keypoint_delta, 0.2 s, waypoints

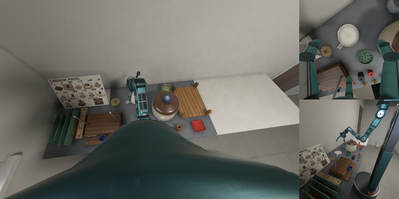R -120 652 455, -7 97 22, 62 21 -76, 148, tips 0 -84 152, 73 42 152, -73 42 152. Base. Camera 891, 0 87 50, 100 0 0

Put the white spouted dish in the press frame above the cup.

R486530547511519485507490475t500500500i500500500m500500500 B500500500
